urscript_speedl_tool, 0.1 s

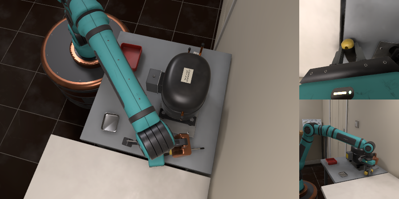R -3 845 131, -1 100 0, -9 0 100, 33. Camera 864, -2 93 37, 100 3 0

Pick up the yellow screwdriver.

speedl(in_tool([0.016, 0.004, -0.179, 0.00, 0.00, 0.00]), a=5)
rq_move(202)
